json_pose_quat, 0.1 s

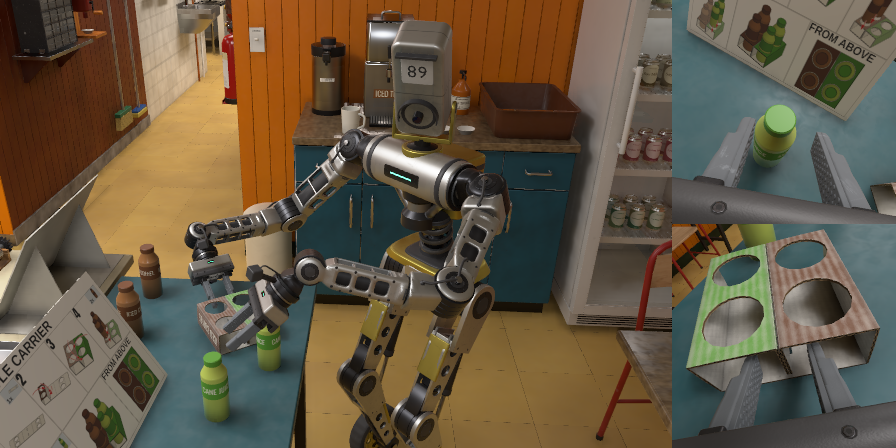R 506 -233 842, 15 84 -53, 98 -17 0, 40. L 675 98 993, 69 -33 -64, -43 -90 0, 50. Base. Camera 1194 1021 1744, -58 -68 -44, -76 65 1
{"right": {"position": [0.506, -0.233, 0.842], "rotation": [0.312, -0.670, -0.563, -0.371], "gripper": 0.040}, "left": {"position": [0.675, 0.098, 0.993], "rotation": [0.093, 0.885, -0.199, 0.412], "gripper": 0.050}, "base": [0.000, 0.000, 0.000]}

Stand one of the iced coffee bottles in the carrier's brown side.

{"right": {"position": [0.505, -0.271, 0.869], "rotation": [0.298, -0.694, -0.535, -0.378]}}
